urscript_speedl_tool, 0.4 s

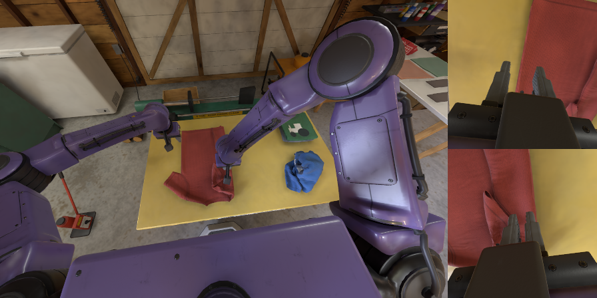R 15 611 293, -1 98 18, 99 -1 13, 12. L -230 563 406, -2 97 25, 99 -1 13, 36. Base. Head -8 58. Camera 687, 0 85 53, 100 0 0

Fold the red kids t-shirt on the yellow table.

speedl(in_tool([-0.057, -0.017, 0.075, 0.01, -0.02, 0.00]), a=5) # right
rq_move(221) # right
speedl(in_tool([0.075, -0.001, 0.045, 0.01, 0.00, -0.01]), a=5) # left
rq_move(158) # left
set_base([0.000, 0.000, 0.000])
set_head([0.00, 0.00])
